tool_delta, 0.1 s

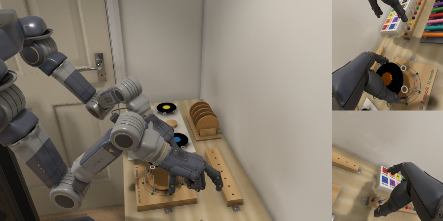R 60 526 508, 20 98 -2, 98 -20 -7, 96, tips 15 -12 123, 23 106 124, 6 107 125, -10 40 66, -21 39 59. L -35 570 681, 0 100 1, -87 -1 49, 94, tips 15 7 124, 24 -102 126, 6 -104 126, -10 -42 59, -21 -41 54. Base. Camera 704, -1 50 86, 100 3 0

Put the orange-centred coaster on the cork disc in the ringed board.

R499500500499500500500t500499500i500500500m500499500r500500499l500500500 L503497512501500500485t501494501i499501500m500504500r500500500l500500500 B500500500
